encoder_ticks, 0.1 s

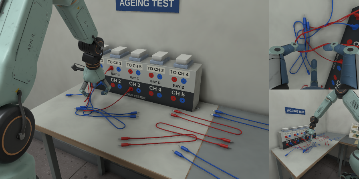R joints -23 21 110 14 24 19, 451 241 103, 19 25 -95, 97 -18 15, 54, tips 0 -35 137, 31 18 136, -30 17 136. Torso joints 218. Base. Camera -153 -468 546, 71 56 -43, 61 -79 -3
1789,2292,3298,2207,2323,2263,54,0,-35,137,31,18,136,-30,17,136,218,0,0,2048

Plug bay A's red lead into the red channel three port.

1823,2277,3341,2340,2239,2234,31,0,-23,133,20,11,132,-20,11,132,218,0,0,2048
